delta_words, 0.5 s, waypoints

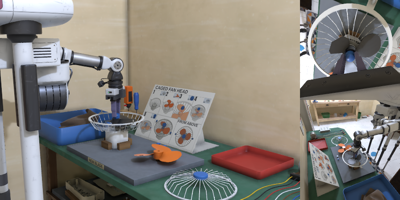R -156 351 1660, 1 100 0, 34 0 94, 29. Base. Camera 530, 0 17 99, 100 0 0

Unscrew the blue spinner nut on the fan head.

R right 2 down 1 near 2 tipnear 1 ccw 30 open 11 B500500500
